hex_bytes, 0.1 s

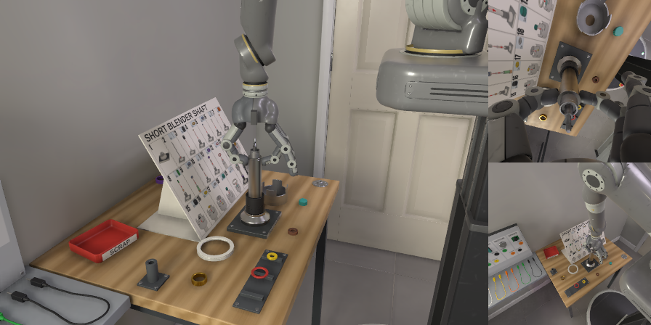R 23 373 907, 0 100 0, 100 0 -7, 29, tips 0 -28 158, 30 96 176, 0 24 160, -30 94 176. Base. Camera 1326, -1 38 93, 100 1 0

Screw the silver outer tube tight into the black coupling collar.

800800800800800800E8A800800800800800800800800800800800800800800800
